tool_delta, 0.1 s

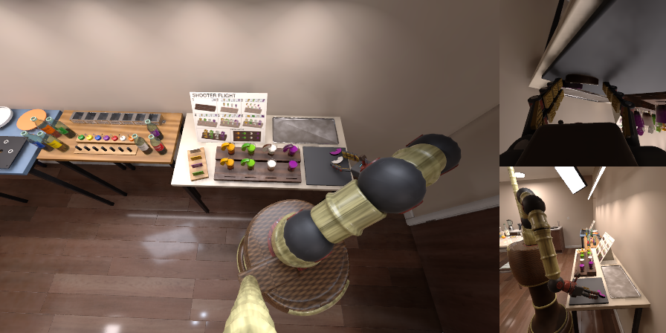R 512 998 527, -39 62 68, -80 14 -59, 86. Camera 1037, 0 90 44, 100 0 0

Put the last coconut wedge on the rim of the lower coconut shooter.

R500501500500499500482
